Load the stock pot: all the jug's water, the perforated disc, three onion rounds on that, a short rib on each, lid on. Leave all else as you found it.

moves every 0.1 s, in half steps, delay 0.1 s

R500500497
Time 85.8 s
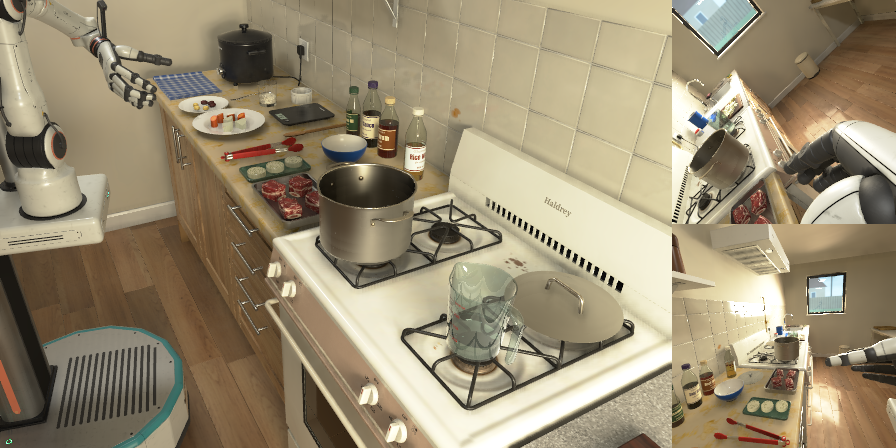C531 R373622658595531503495524403136t521485675i530648677m506649678r482650673l460647646e308560595

B501499500
B502495500
B503490500
B505484500
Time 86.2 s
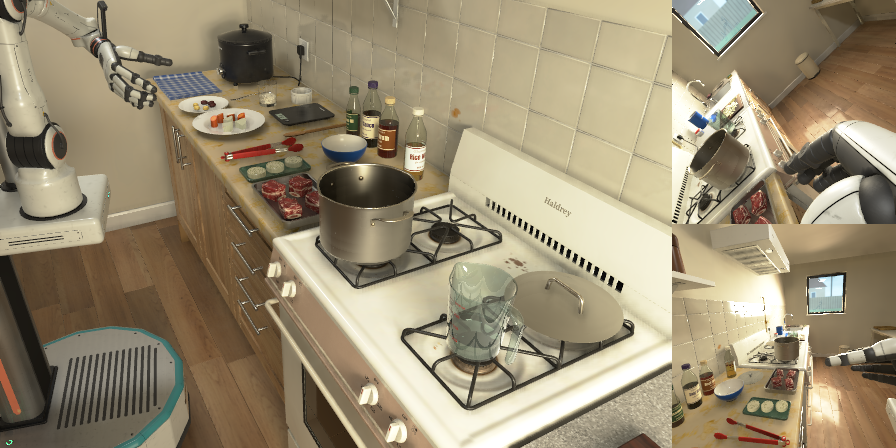C531 R374622657595531503495524403136t521484675i530648677m506649678r482650673l460647646e309560594

R502498496 B508480500
B510475500
B511471500
B512466500
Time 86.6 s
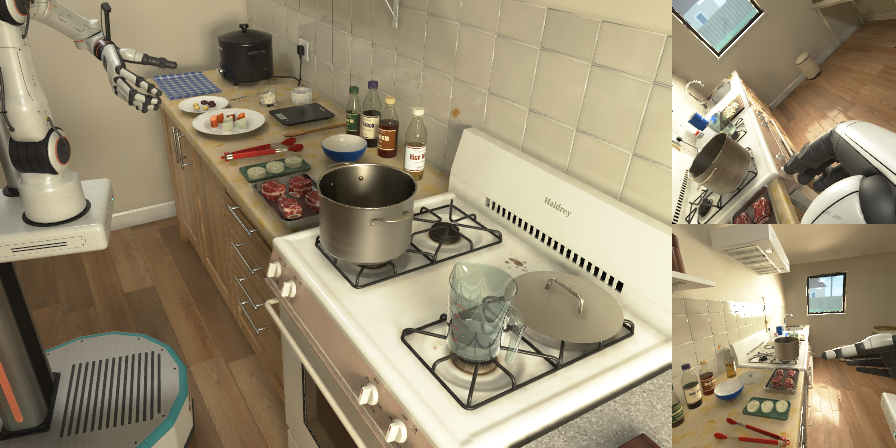C531 R379622650595531503495524403136t521484675i530648677m506649678r482650673l460647646e314560586

B514461500
B516457500
B517454500
B519450500
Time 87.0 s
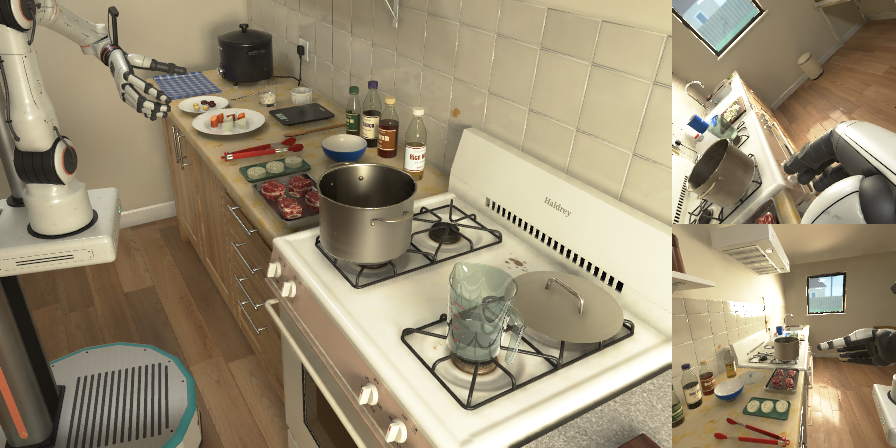C531 R391622633595531502495524403136t521484675i530648677m506649678r482650673l460647646e324560572

B520447500
B521443500
B522441500
B523438500
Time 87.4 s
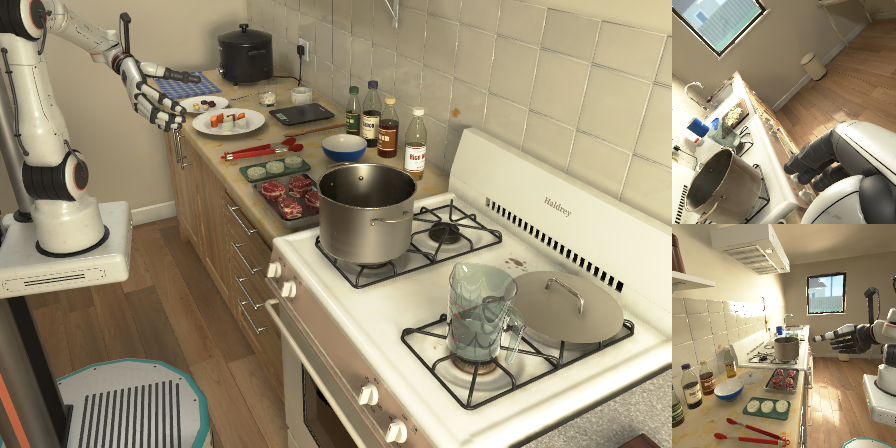C531 R405622613595531503495524403136t521484675i530648677m506649678r482650673l460647646e338560552

B524436501
B524435501
B524433500
B525431500
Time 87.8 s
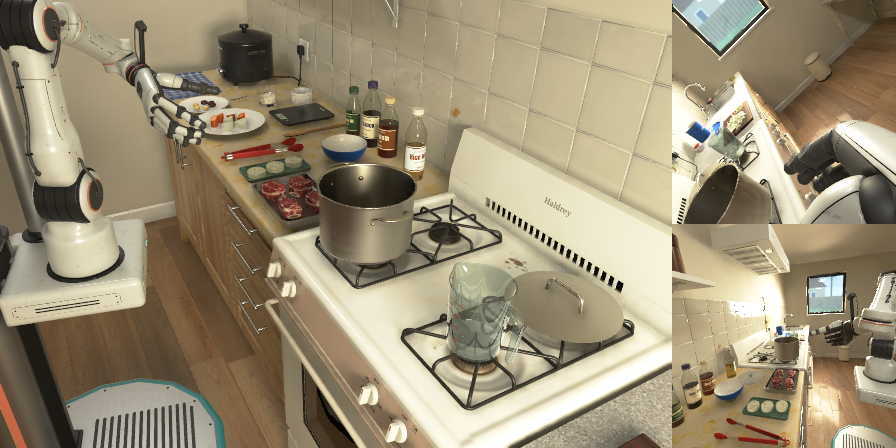C531 R423622588595531503495524403136t521484675i530648677m506649678r482650673l460647646e356560528

B526431500
B526431500
B526431500
B525431500
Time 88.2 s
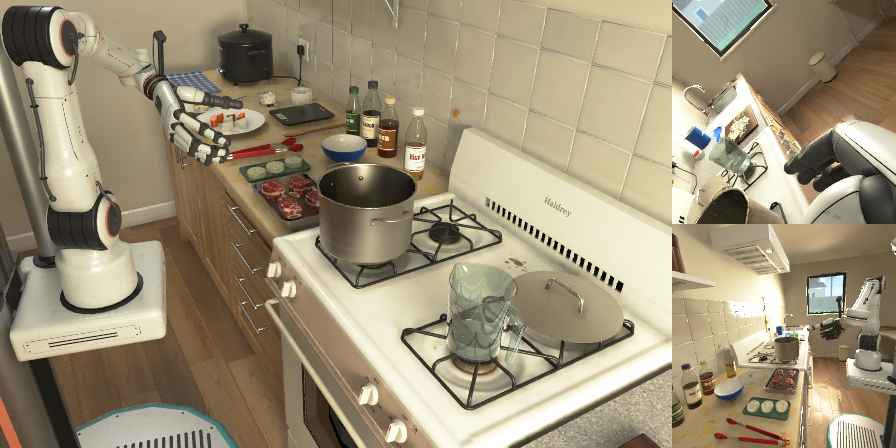C531 R442622562595531503495524403136t521484675i530648677m506649678r482650673l460647646e374560501

B525433500
B525433500
B524435500
B523437500
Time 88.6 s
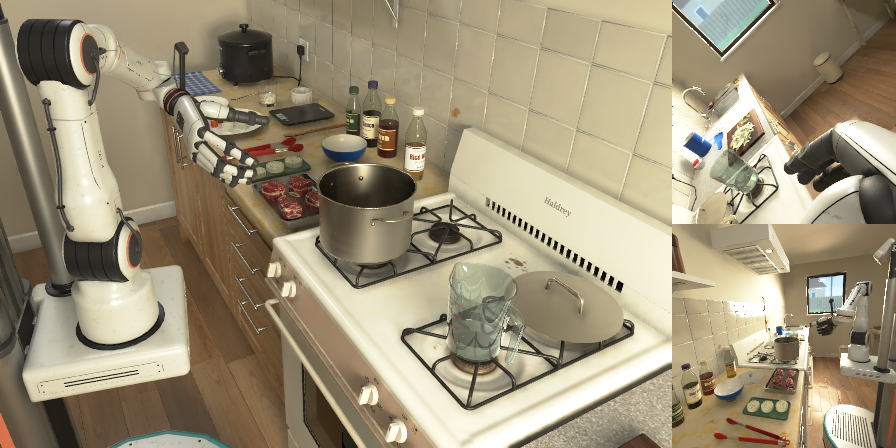C531 R460622536595531503495524403136t521484675i530648677m506649678r482650673l460647646e393560475

B523439500
B522442500
B521444500
B519447500
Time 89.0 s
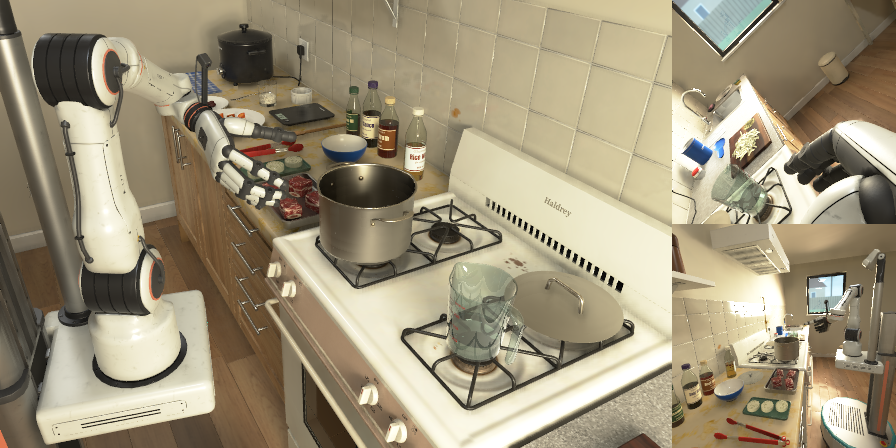C531 R477622513595531503495524403136t521484675i530648677m506649678r482650673l460647646e410560451

B518451500
B517454501
B515459501
B513463500
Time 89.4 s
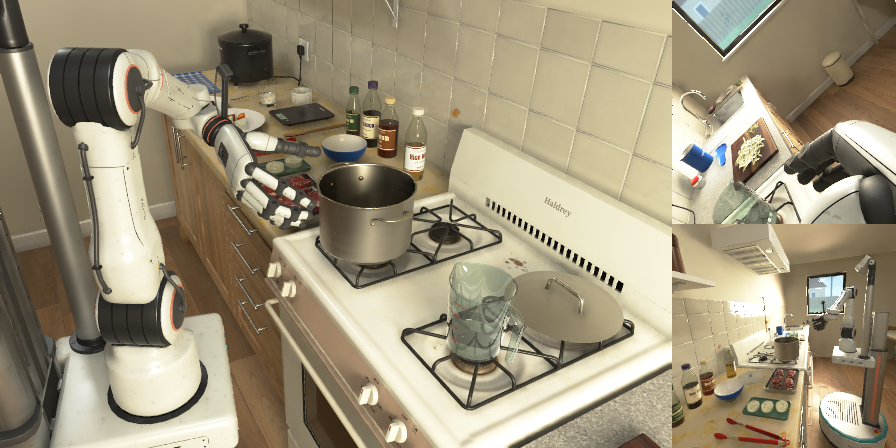C531 R489622494595531503495524403136t521484675i530648677m506649678r482650673l460647646e423560432

B512467500
B511472500
B509476500
B507481500
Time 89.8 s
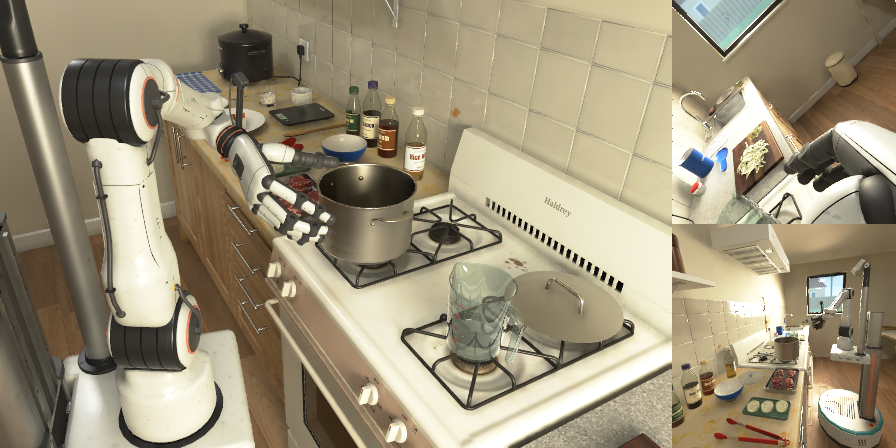C531 R498622482595531503495524403136t521484675i530648677m506649678r482650673l460647646e432560419

B505486500
B504491500
hold
hold
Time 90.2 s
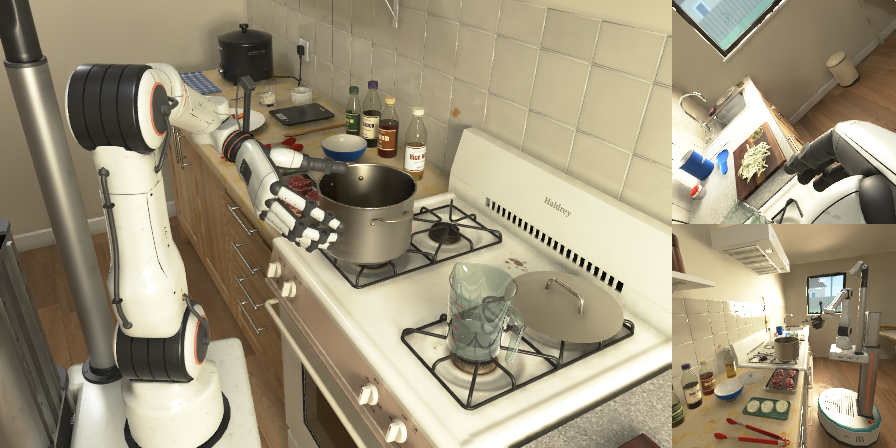C531 R501622477595531503495524403136t521484675i530648677m506649678r482650673l460647646e436560414

hold
hold
hold
R515496496500494503500
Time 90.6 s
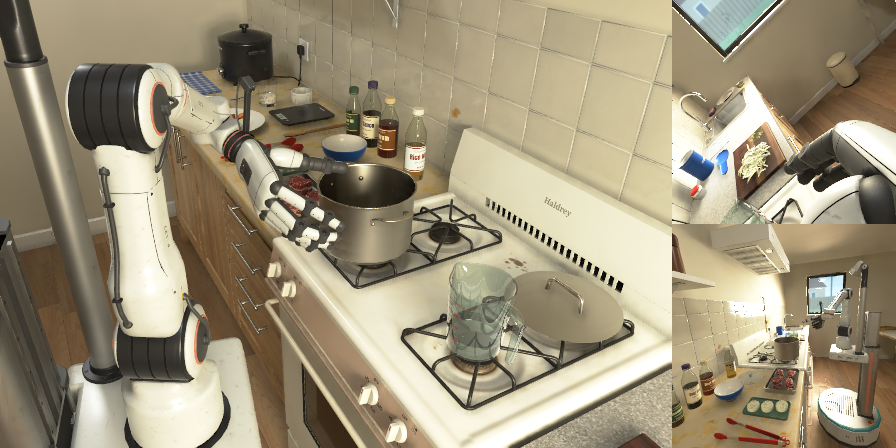C531 R501622478595531503495524403136t521484675i530648677m506649678r482650673l460647646e436560414

R530494493499488508500
R547490487497480513500
R557488484496474517500
R564486483496470517500
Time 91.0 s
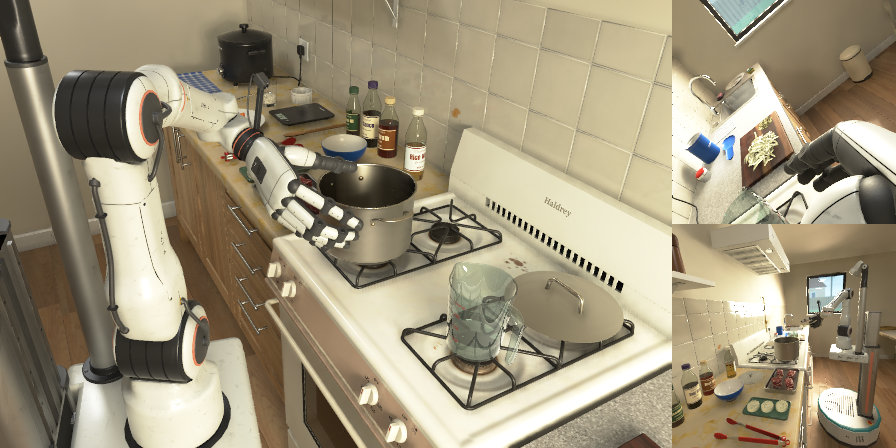C531 R509621477592537513505522403136t521484675i530648677m506649678r482650673l460647646e436560407

R570486484497468518500
R573486481495468519500
R571486479495468519500
R567486478497466518500
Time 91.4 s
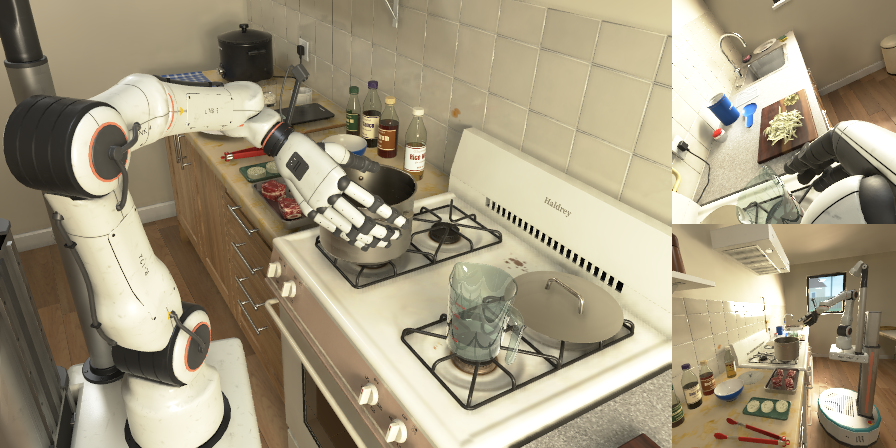C531 R524619474580550532525521405136t521484675i530648677m506649678r482650673l460647646e430563391

R568484475497466518500
R563486473498466517500
R559486474499468514500
R555486469500468513500
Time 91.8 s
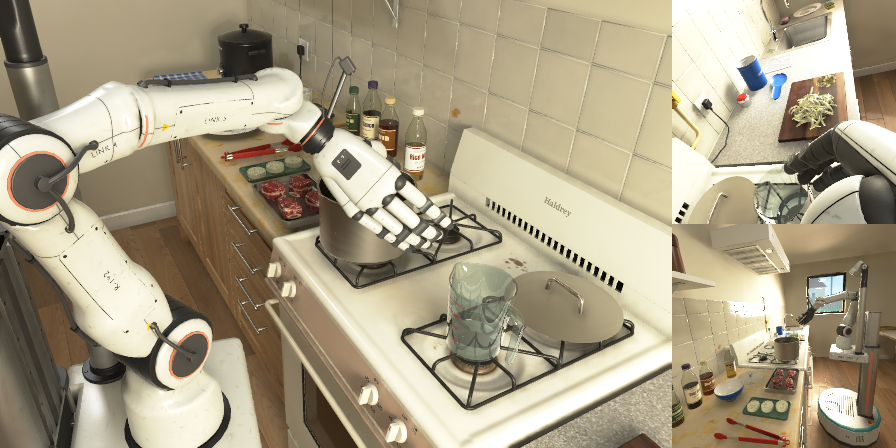C531 R537618470562560551546525415136t521484675i530649677m506649678r482650673l460647646e417566385

R548488467502468512500
R542490463502470509500
R533494462502474506500
R530496462504476505500
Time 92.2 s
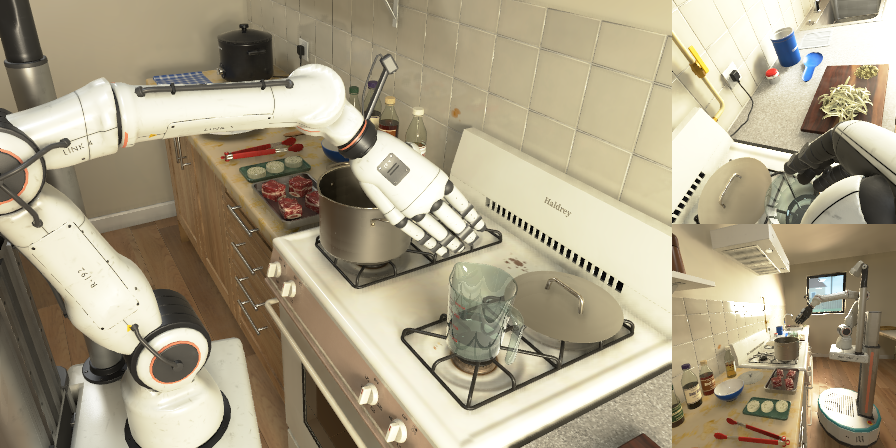C531 R545616465544564563561530426136t521484675i530649677m506649678r482650673l460647646e406567393

R529500463506476501500
R529502466506478501500
R527506464504478499500
R530510464506478498500
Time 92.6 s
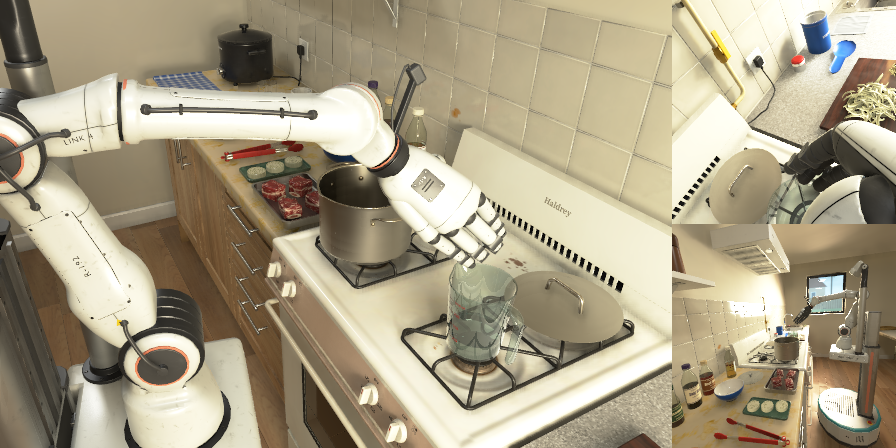C531 R552616457528562573574534442136t521484675i530649677m506649678r482650673l460647646e405566404

R532514463507478496500
R532516463506478495500
R532520463506476492500
R535524461508474491500
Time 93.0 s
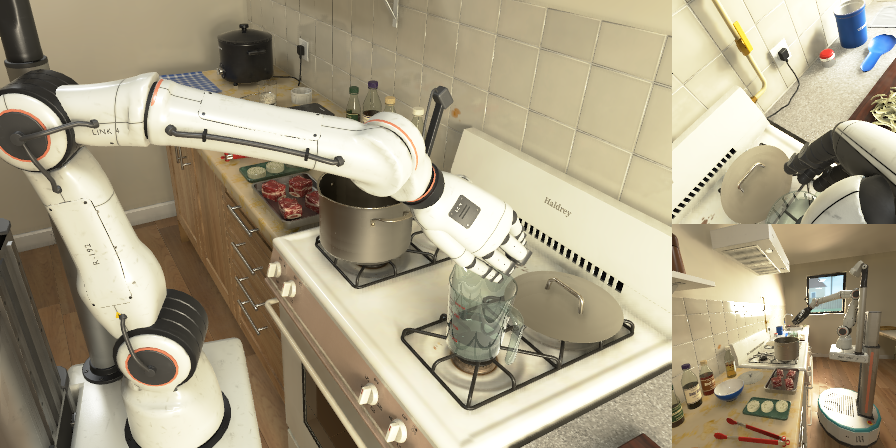C531 R557619451517559579583535456136t521484675i530649677m506649678r482650673l460647646e413563412

R536526459509474489500
R539528457511472488500
R542528457514470486500
R542526460514468483500
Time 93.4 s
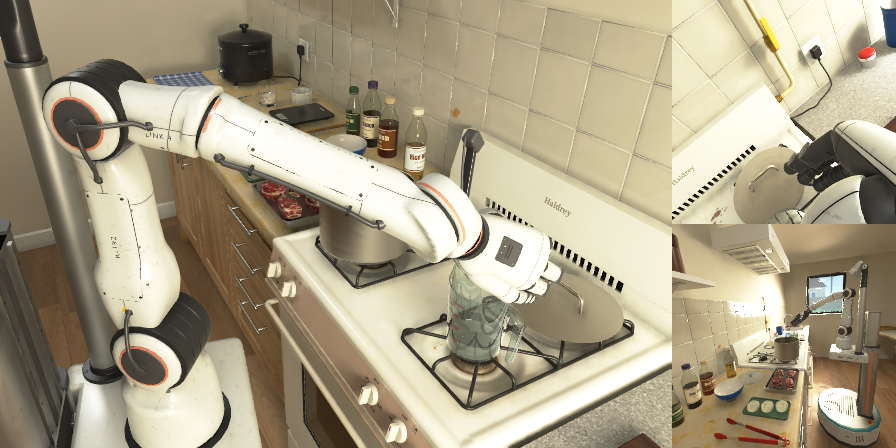C531 R564624443503552585592531478136t521484675i530649677m506649678r482650673l460647646e431560413

R540526461514470483500
R539524465514470483500
R537528466516470484500
R536534465517468486500
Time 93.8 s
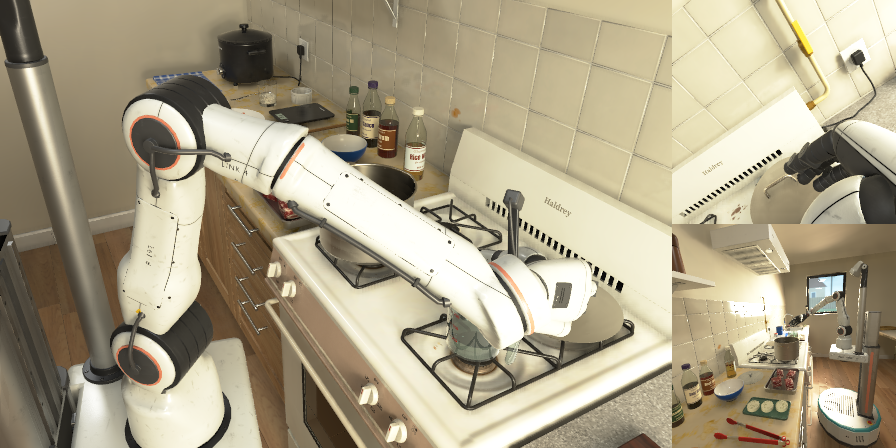C531 R574630434486543589598518507136t521484675i530649677m506649678r482650673l460647646e456562405

R533540465518468487500
R530546464518468490500
R526548465518470493500
R521546469516474494500
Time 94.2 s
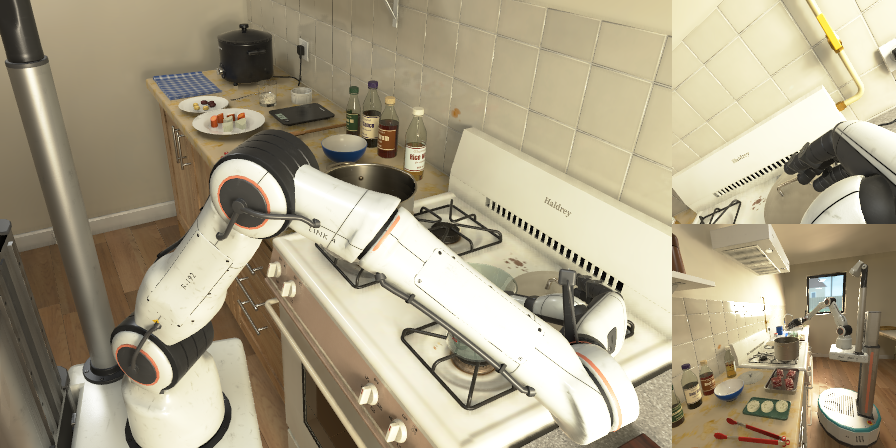C531 R580639425467533588594507533136t521484675i530649677m506649678r482650673l460647646e481574393

R515540477515478496500
R510528484512484498500
R504518489507490499500
R501508494
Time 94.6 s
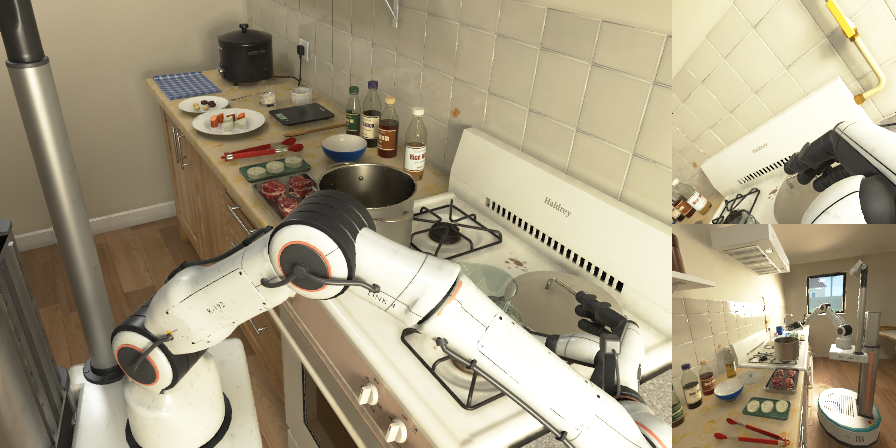C531 R583646421455526585588501547136t521484675i530649677m506649678r482650673l460647646e497589386

hold
hold
hold
hold
hold
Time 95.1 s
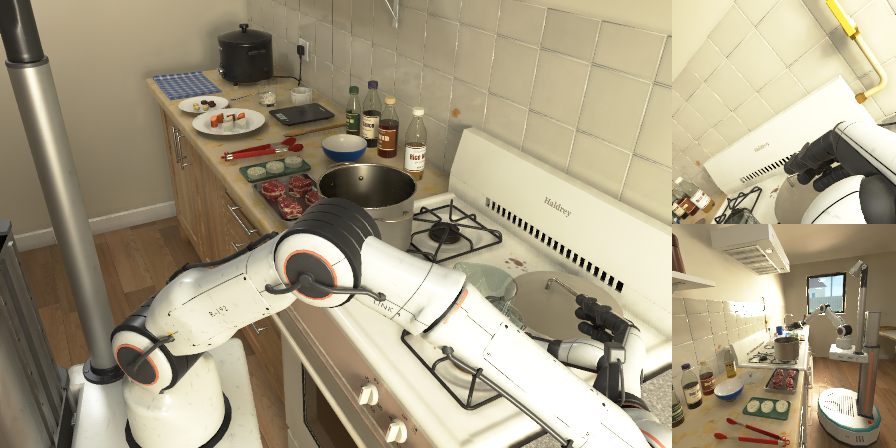C531 R583647420453525585588500548136t521484675i530649677m506649678r482650673l460647646e499591385

R495496504
hold
hold
R497498500
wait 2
R495510509
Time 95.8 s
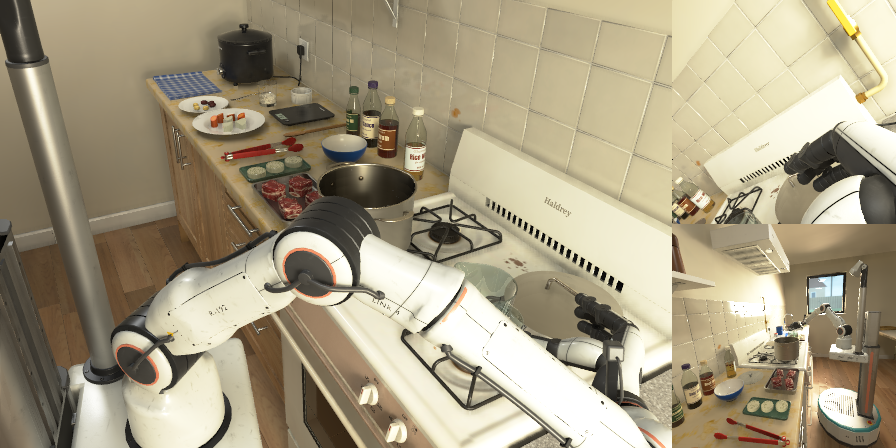C531 R583647420453525585588500548136t521484675i530649677m506649678r482650673l460647646e498591385

R492526525
R490544537
R487556547
R483558551
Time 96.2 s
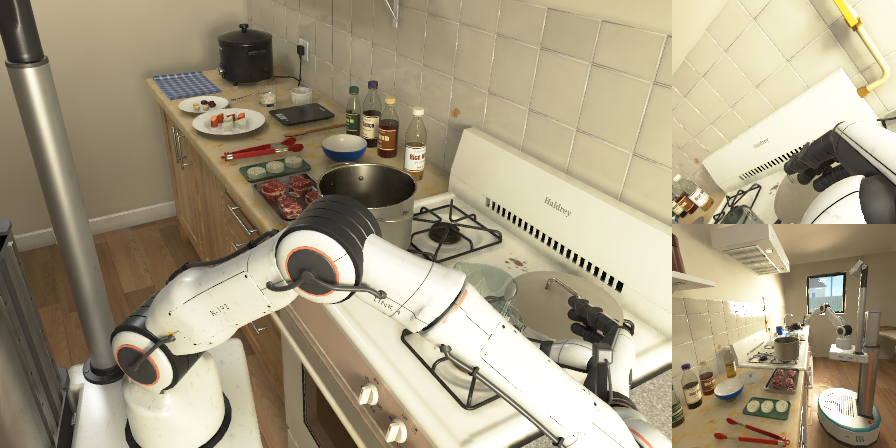C531 R582651423453525585588500548136t521484675i530649677m506649678r482650673l460647646e499591386

R478552555499500498500
R475542555
R474532553
R473522551
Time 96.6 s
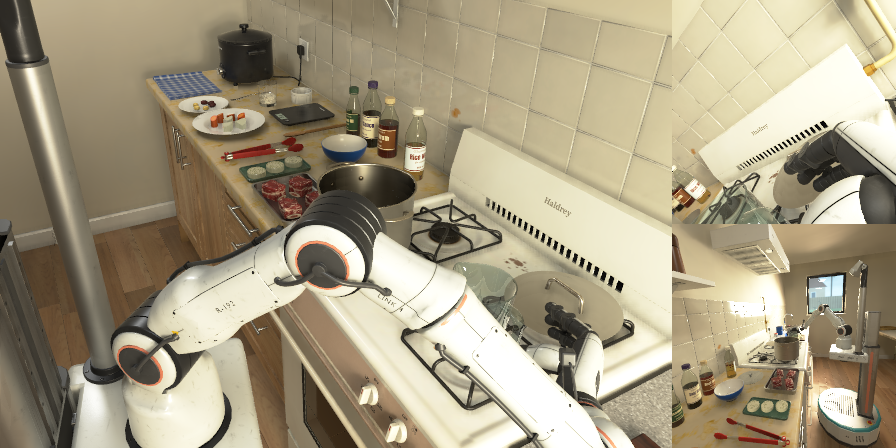C531 R578664436453525585587500549136t521484675i530649677m506649678r482650673l460647646e501591390

R471516550
R472512547
R472510547
R473508543
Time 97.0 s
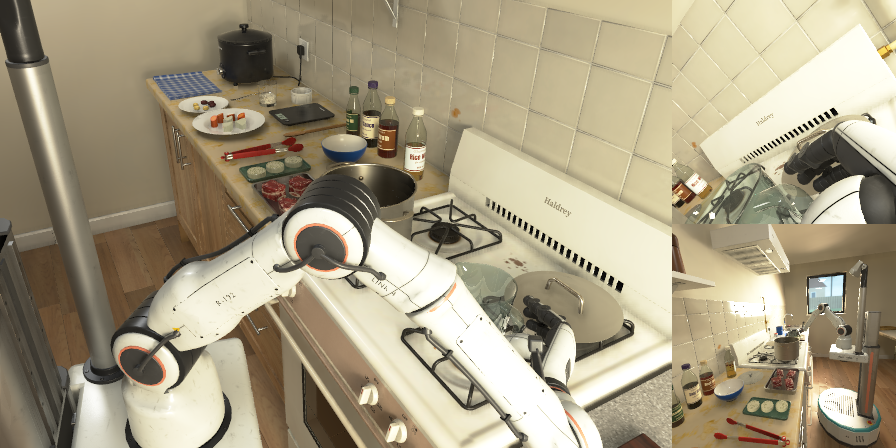C531 R572669447453526585587500549136t521484675i530649677m506649678r482650673l460647646e499588395

R477508535
R485504520
R494500508
hold
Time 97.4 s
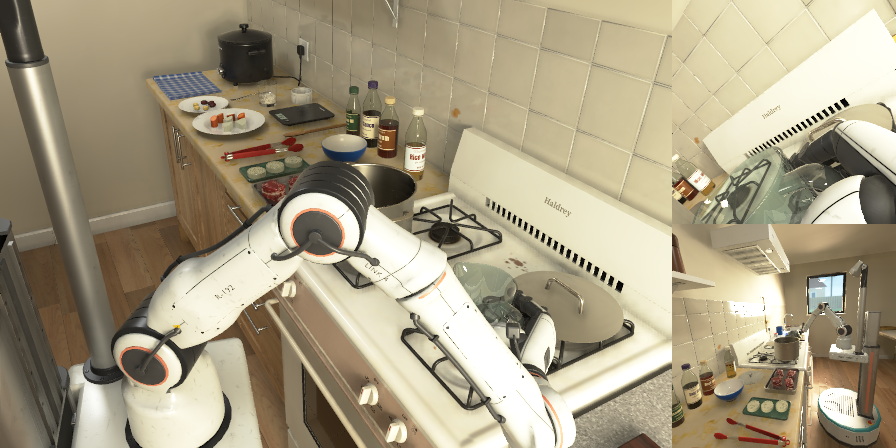C531 R568671455453526585587500548136t521484675i530649677m506649678r482650673l460647646e498586398

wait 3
R499498498
hold
hold
Rt501503501i500498501m500496500r500497500l500498501
Rt502503500i501502499m500488501r499488503l498490505
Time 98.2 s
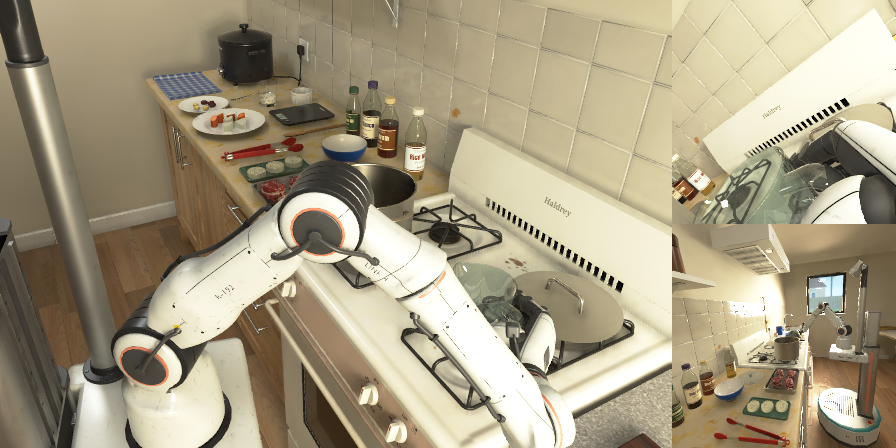C531 R568671455453526584587500549136t521484675i530649677m506649678r482650673l460647646e498586398

Rt503517503i502488503m499488501r497488503l497490505
Rt504526504i502488503m499488500r497488502l497489505
Rt503528503i501488503m499488500r499488501l497489504
Rt503529501i500488502m500488500r500488501l498489504
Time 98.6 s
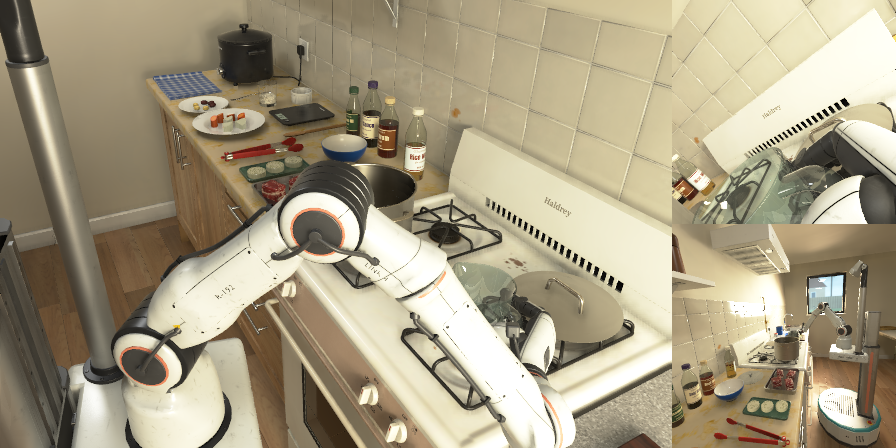C531 R568671455453526584587500549113t525499678i532635681m505634678r479635676l457634652e498586398

Rt503530500i501488502m500490500r501488501l498489503
Rt502530500m500490500r501488500l500489503
R499498498i501491502m500489500r501488500l502490502
Rl502491501
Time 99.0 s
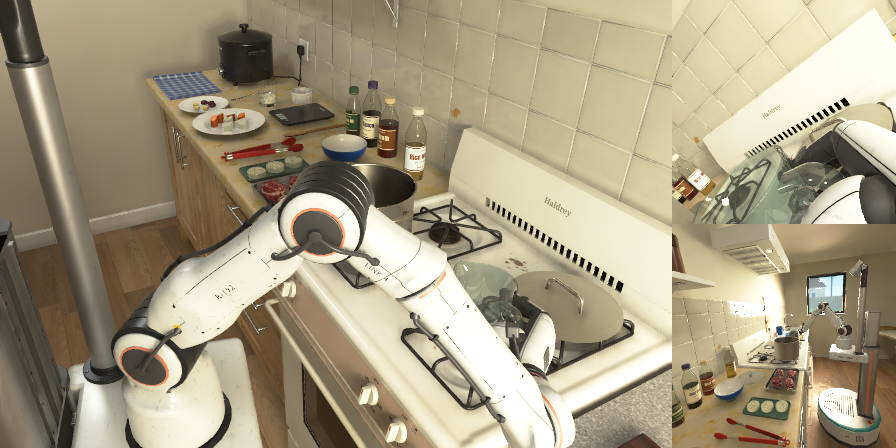C531 R568671455453526584587500549107t526503679i532634681m505629679r480625676l455619657e498586398

Rt500530500i500490502m500491500
hold
R497494500498500501500
R497478503
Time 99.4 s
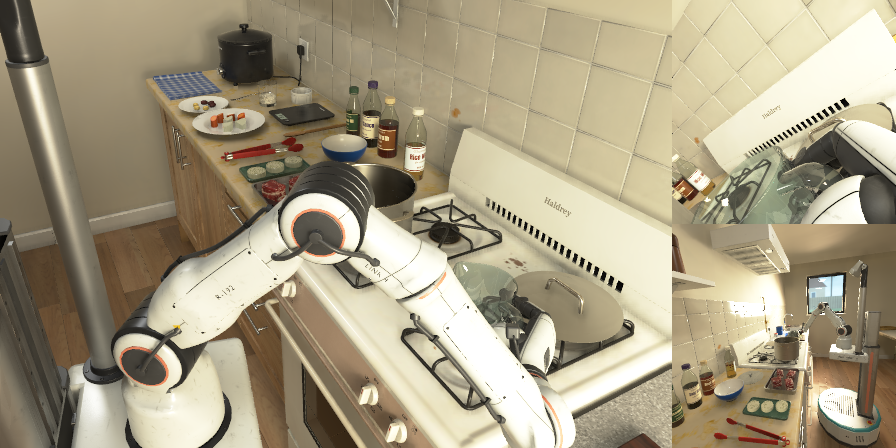C531 R568671455453526584587500549108t527502678i532633681m504628679r480623677l457612657e498586398

R497456503
R494438508499500498500
R488426517
R480428535496500498500
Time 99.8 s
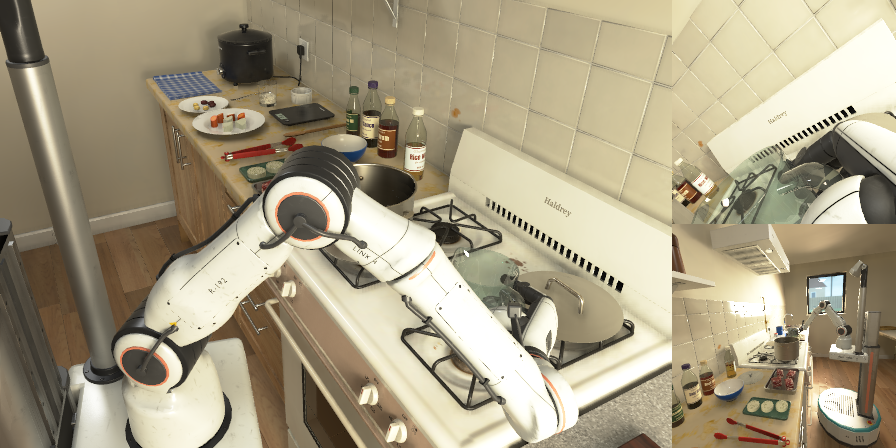C531 R567661456453527584588500548108t527502678i532633681m504628679r480623677l457612657e494582400

R470436551493500498500
R460446567492498496500
R455456577492498494500
R454462583491500492500
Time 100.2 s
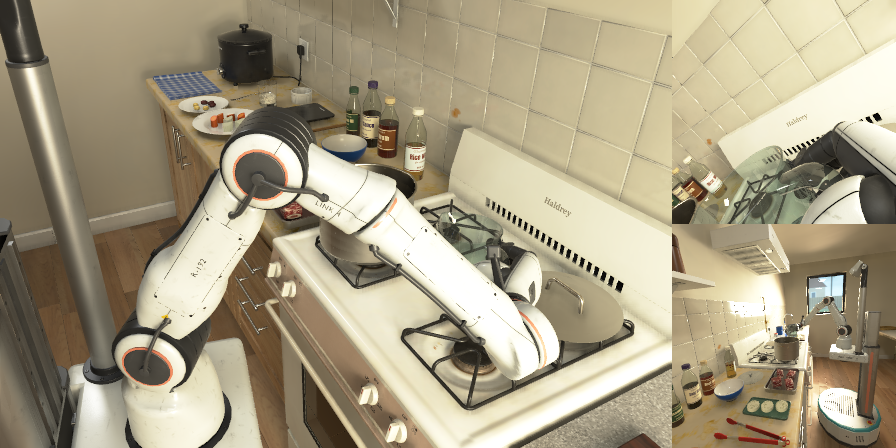C531 R561649469454533582587501549108t527502678i532633681m504628679r480623677l457612657e481572406

R453462581488500492500
R458458571481500490500
R463452562476500486500
R470452548474500485500
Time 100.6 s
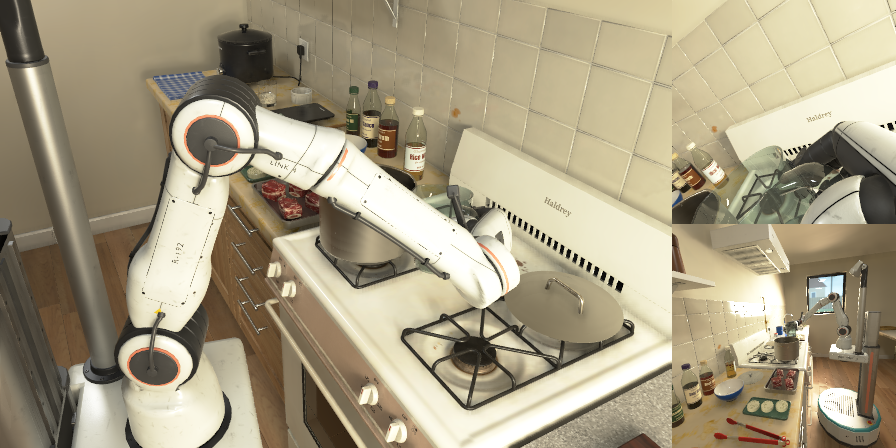C531 R552641486456545578587501549108t527502678i532633681m504628679r480623677l457612657e465565413

R475456539473500483500
R477458538473500483500
R477462538473500483500
R475466539473500483500
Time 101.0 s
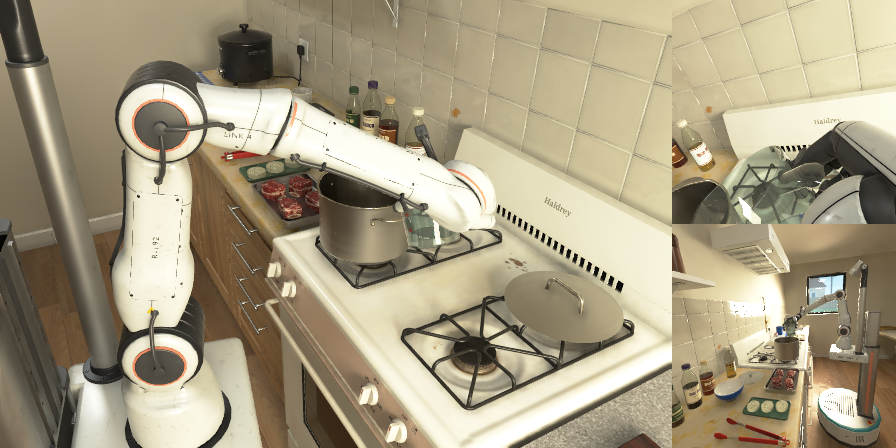C531 R547634495463565566587501549108t527502678i532633681m504628679r480623677l457612657e449561414

R475468539473498483500
R474470540474498485500
R474472540474500485500
R477474538474500485500
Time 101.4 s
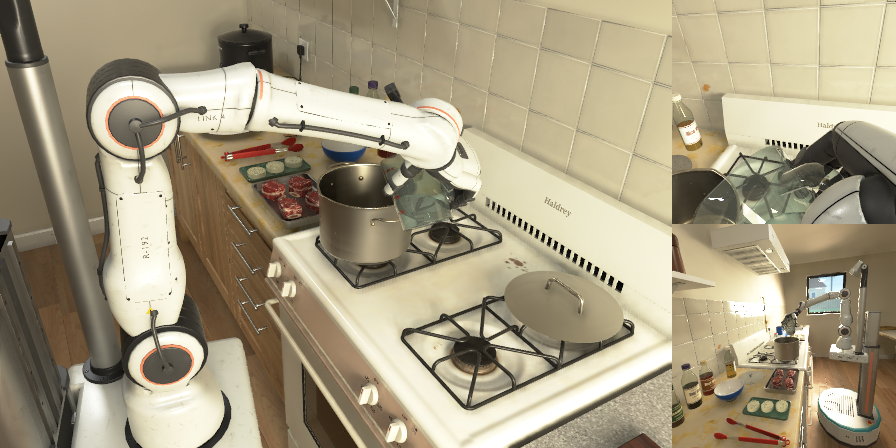C531 R542629504470581551587501549108t527502678i532633681m504628679r480623677l457612657e440560413

R479476534478500487500
R483482527484500490500
R488486517489500493500
R495490507496498495500
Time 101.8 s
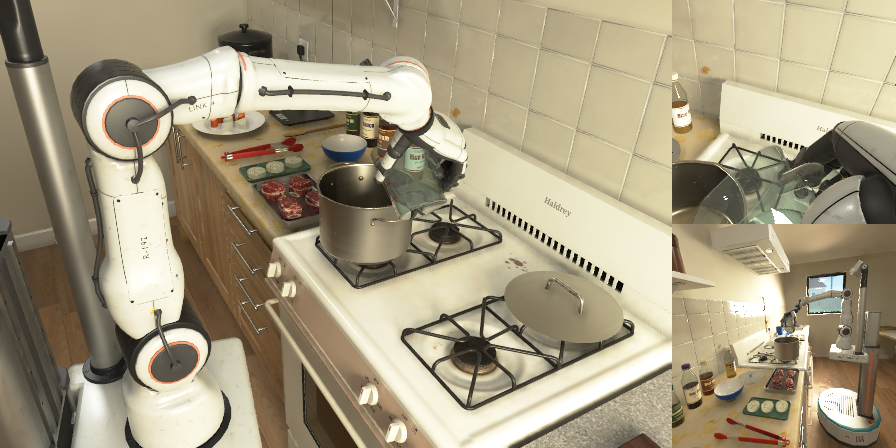C531 R538625510478590539588501548107t527502678i532633681m504628679r480623677l457612657e437560412

hold
R499496496500500500500
hold
hold
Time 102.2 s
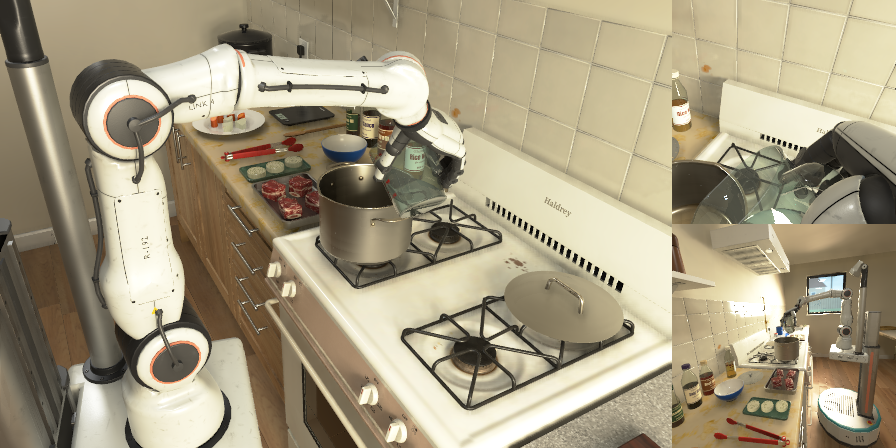C531 R538625511479591537587501549107t527502678i532633681m504628679r480623677l457612657e437560412

hold
hold
hold
R499496496
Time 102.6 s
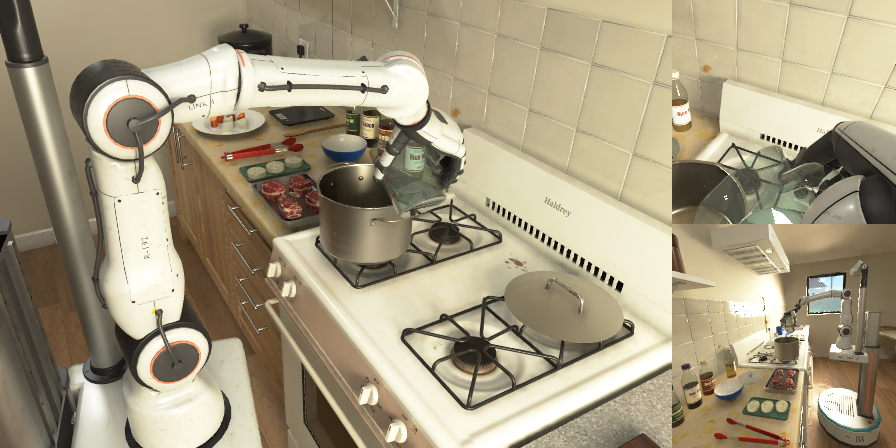C531 R538625511479591537587501549107t527502678i532633681m504628679r480623677l457612657e437560412

hold
R499496496
hold
hold
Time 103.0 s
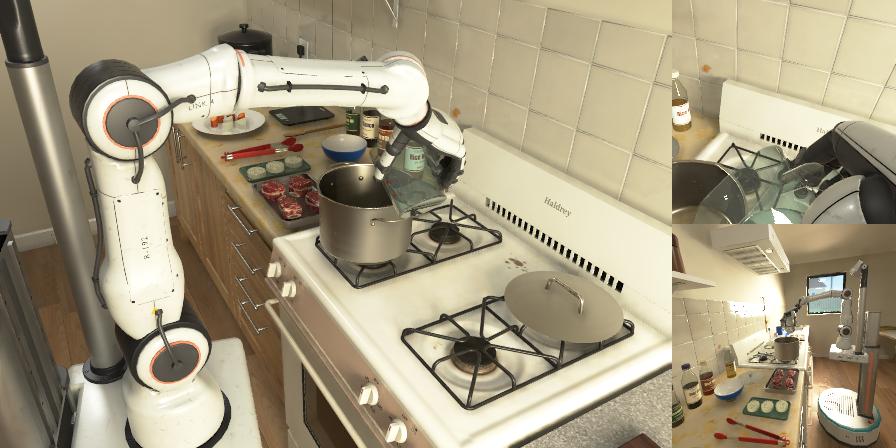C531 R538625511479591537587501549107t527502678i532633681m504628679r480623677l457612657e437560412

hold
hold
hold
hold
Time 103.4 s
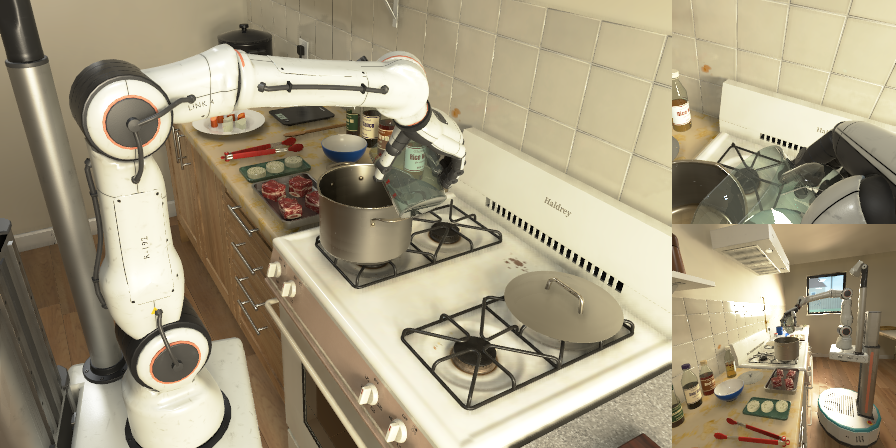C531 R538625511479591537587501549107t527502678i532633681m504628679r480623677l457612657e437560412

hold
R496496501492500496500
R492494509485500492500
R489492515483500488500
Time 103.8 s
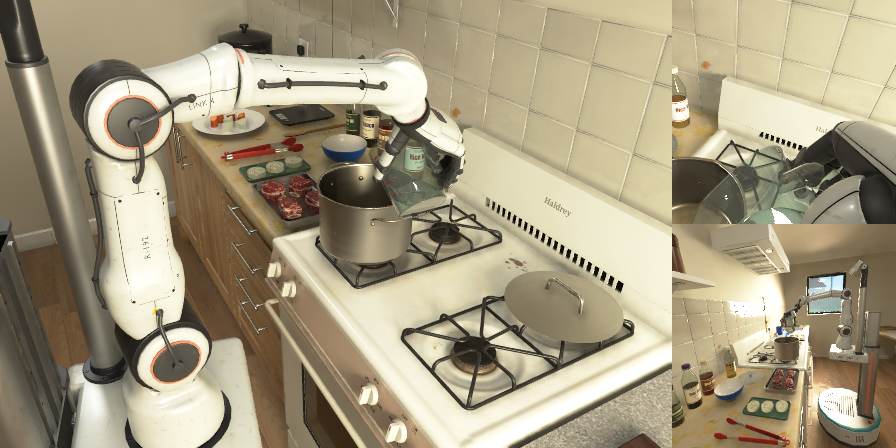C531 R538625511481592533587501548107t527502678i532633681m504628679r480623677l457612657e437560412

R486492517478500487500
R486494517478500487500
R487494519480500488500
R488494517481498490500
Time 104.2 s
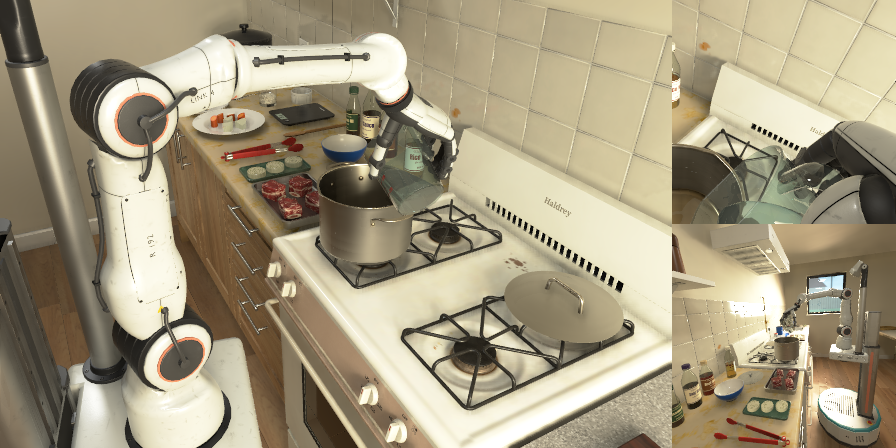C531 R536624514489597520588500548107t527502678i532633681m504628679r480623677l457612657e438560413

R490494516481498490500
R489494515484500490500
R490492513484500490500
R490492513485498492500
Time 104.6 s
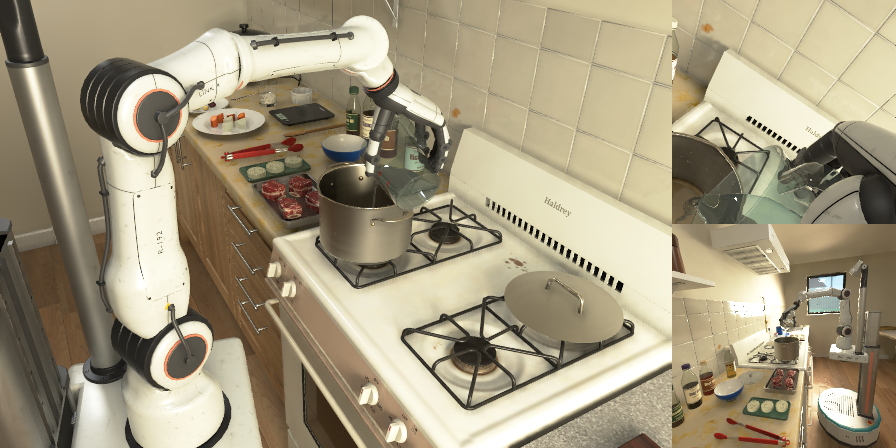C531 R534624518497600505588500548107t528502678i532633681m504628679r480623677l457612657e440560416

R490492513485498492500
R491492511485500492500
R491492511485500492500
R492492512485498492500
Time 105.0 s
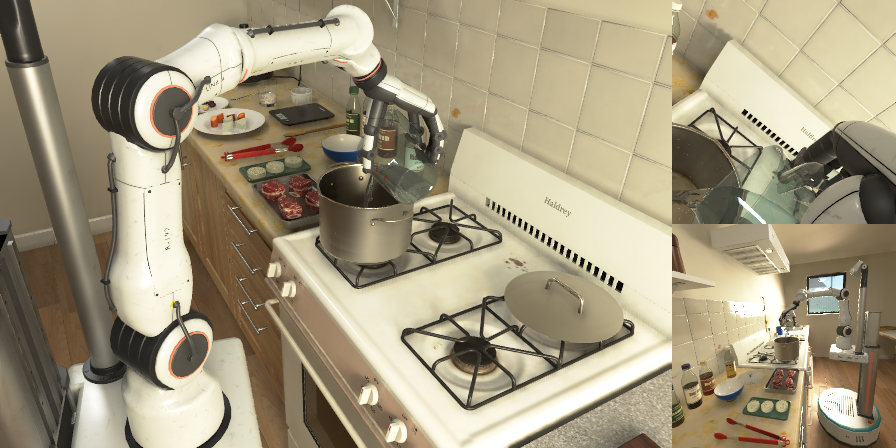C531 R532623521504600494588500548107t528502678i532634681m504628679r480623677l457612657e442561420

R490494513484498493500
R490494513485500494500
R490494513485500492500
R490492513485500492500
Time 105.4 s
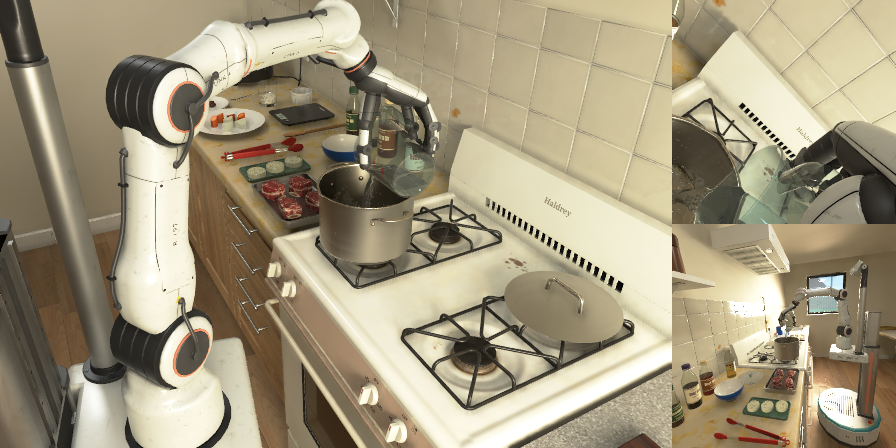C531 R531622523509598483588500548107t528502678i532634681m504628679r480623677l457612657e445561425

R487492516485498492500
R487492516484498490500
R487492516482500491500
R488490517482500491500
